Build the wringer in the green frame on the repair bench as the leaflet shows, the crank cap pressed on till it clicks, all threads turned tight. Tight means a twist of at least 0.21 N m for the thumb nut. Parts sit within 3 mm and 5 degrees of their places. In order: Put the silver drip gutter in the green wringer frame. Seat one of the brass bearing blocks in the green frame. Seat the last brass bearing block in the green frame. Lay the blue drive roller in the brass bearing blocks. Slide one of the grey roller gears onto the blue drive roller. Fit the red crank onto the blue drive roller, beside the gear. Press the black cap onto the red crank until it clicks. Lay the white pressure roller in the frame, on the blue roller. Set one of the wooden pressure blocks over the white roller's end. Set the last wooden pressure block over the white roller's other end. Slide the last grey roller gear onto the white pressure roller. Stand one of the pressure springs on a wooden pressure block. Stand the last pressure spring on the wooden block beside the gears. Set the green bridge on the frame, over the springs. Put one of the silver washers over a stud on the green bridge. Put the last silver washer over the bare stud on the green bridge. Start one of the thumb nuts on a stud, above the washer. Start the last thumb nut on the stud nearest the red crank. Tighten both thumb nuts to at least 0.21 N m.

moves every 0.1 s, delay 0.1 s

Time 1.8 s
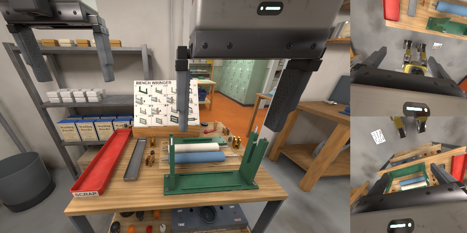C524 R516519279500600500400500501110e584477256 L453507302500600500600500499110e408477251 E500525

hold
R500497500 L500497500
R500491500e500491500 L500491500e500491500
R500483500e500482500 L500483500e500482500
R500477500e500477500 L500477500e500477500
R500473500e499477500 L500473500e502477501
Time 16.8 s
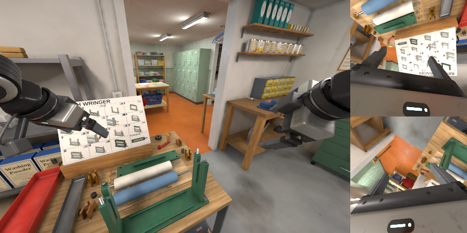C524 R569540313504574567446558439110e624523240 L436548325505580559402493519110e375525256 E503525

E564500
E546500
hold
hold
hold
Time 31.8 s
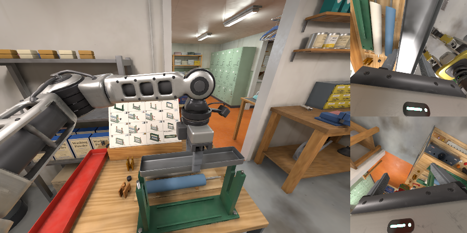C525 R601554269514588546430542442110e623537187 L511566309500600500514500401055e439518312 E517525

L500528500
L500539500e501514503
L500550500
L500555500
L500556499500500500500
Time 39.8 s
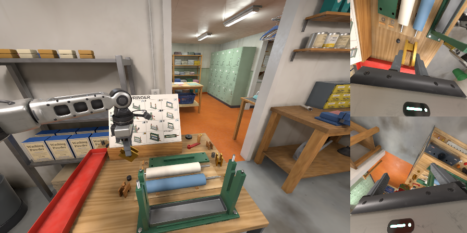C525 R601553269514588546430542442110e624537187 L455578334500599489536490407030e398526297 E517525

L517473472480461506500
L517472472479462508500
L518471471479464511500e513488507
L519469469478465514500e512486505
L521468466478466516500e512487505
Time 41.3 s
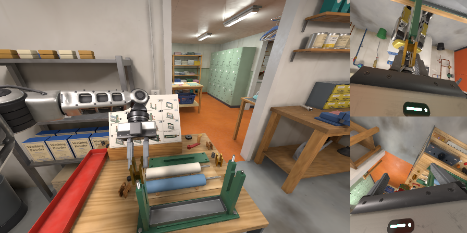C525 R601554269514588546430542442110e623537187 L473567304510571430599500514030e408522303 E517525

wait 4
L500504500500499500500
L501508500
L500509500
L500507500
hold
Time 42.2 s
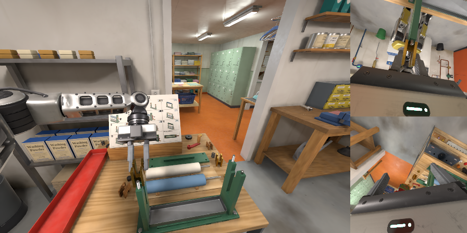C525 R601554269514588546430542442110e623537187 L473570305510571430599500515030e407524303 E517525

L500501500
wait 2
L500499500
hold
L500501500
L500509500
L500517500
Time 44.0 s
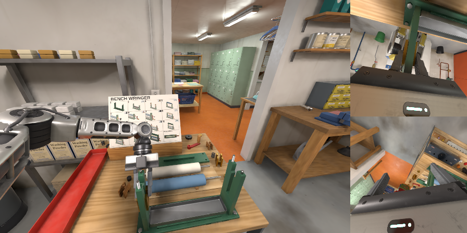C525 R601554269514588546430542442110e623537187 L473601304510571430599500515030e411536306 E517525

L500505501
hold
hold
hold
L500502500501500500512
hold
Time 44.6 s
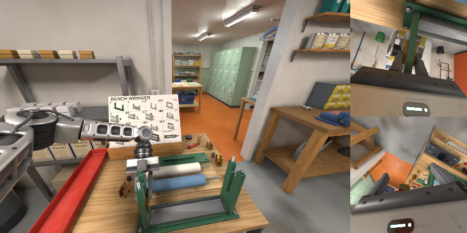C524 R601554270514588546430542442110e624537187 L473603305510570429599500514030e412536307 E517525

hold
hold
L499495504
L498488512
L497479522
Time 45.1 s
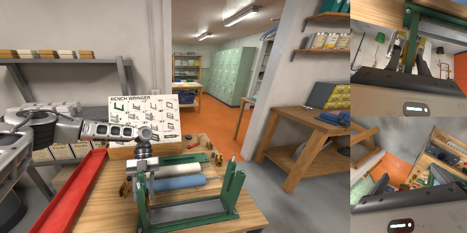C524 R601554269514588546430542442110e624537187 L473602306510571430599500514042e412535307 E517525

L495470530
L492464533507499500500
L487462532519497500500
L480462524529495500500e467470476
L473465511533495500500
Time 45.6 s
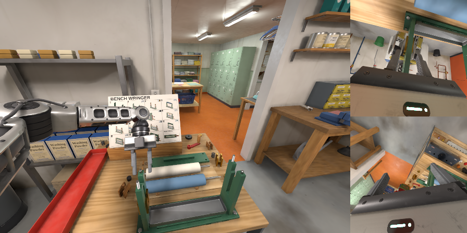C525 R601554269514588546430542442110e623537186 L469586320512579440599498516042e410529305 E517525

L470468501534495500500
L470470498535494500500
L470470497535494500500
L469468495534495501500
L469468494531495501500
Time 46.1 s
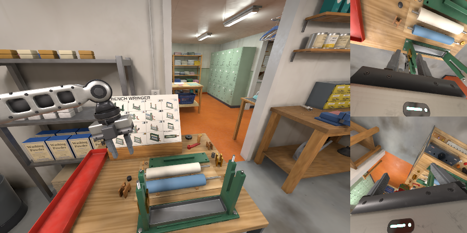C524 R601554270514588546430542442110e624537187 L452567322516598507596483521042e382527277 E517525

L471469493527496500500
L476475494520497500500
L483483496512498501500
L491491498506499501500
L497496499
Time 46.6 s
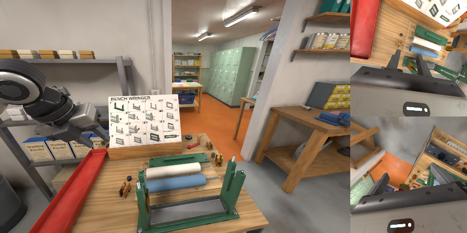C524 R602554269514588546430542442110e624537187 L439554319514588545595475519042e375537263 E517525

hold
hold
hold
B500500498
B500500492
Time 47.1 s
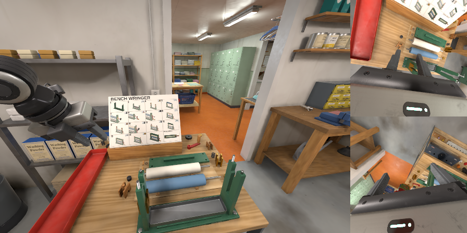C524 R601554269514588546430542442110e624537187 L439553319514588546595475519042e375538263 E517525

B500500484
B500500475
B500500467
L501500501 B500500459
R501500499 B500500451
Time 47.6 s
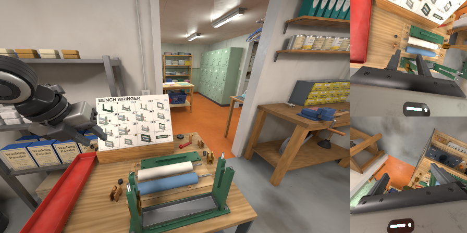C524 R601554269514588546430542442110e624537187 L439553319514588546595475519042e375537263 E517525

B500500444
B500500439
B500500433
B500500428
B500500424
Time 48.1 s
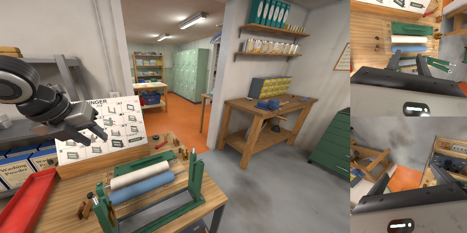C525 R602554269514588546430542442110e623538186 L439553319514588546595475519042e375537263 E517525

B500500421
R500500499 B500500419
B500500417
L501500500 B500500417
B500500417
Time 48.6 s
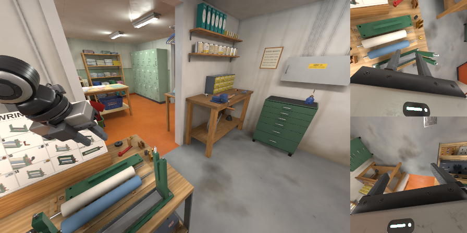C525 R602554269514588546430542442110e623538186 L439553319514588546595475519042e375537263 E517525

L500500500 B500500419
B500500421
B500500424
B500500428
B500500433
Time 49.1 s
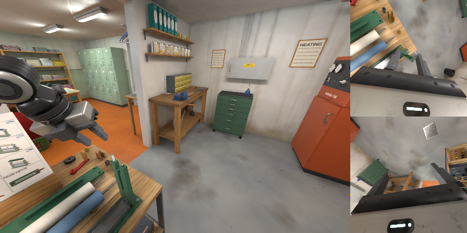C525 R602554269514588546430542442110e623538186 L439553319514588546595475519042e375537263 E517525

B500500438
R500500501 B500500444
B500500451
L499500500 B500500459
R499500500 B500500467
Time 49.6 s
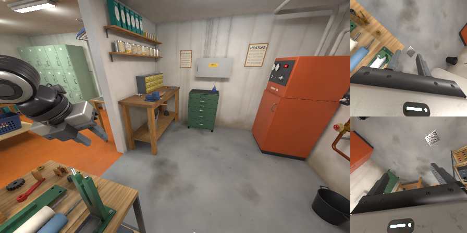C524 R602554269514588546430542442110e624538188 L439553319514588546595475519042e374537261 E517525

L499500499 B500500475
B500500483
R500500501 L499500499 B500500492
L499500500 B503500498
B510500501
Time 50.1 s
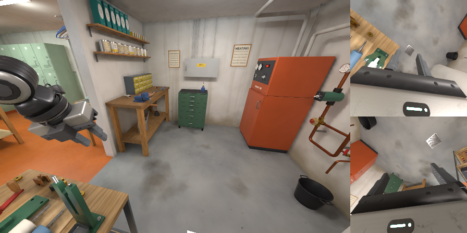C524 R602554270514588546430542442110e624537187 L439553319514588546595475519042e375538263 E517525

B521500500
R500501502 B531500500
B540500499
B547500499
B554500499
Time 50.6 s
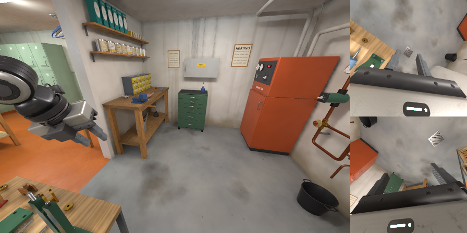C524 R601554270514588546430542442110e624537187 L439553319514588546595475519042e375538263 E517525

B559500500
B564500500
B567500499
B569500499
B569500499
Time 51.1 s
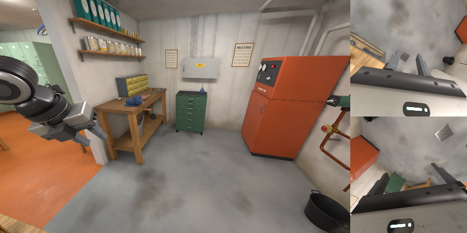C524 R601554269514588546430542442110e623537187 L439553319514588546595475519042e375538263 E517525

B568500500
B565500500
B561500499
B556500499
B550500499
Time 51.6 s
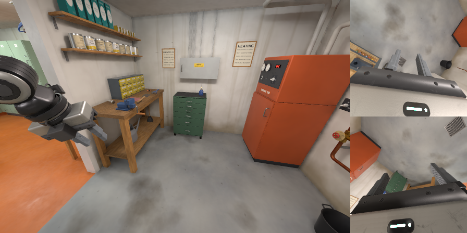C525 R601554269514588546430542442110e623537184 L439554319514588546595475519042e374538260 E517525

B542500500
B534500500
B525500500
B515500500
hold
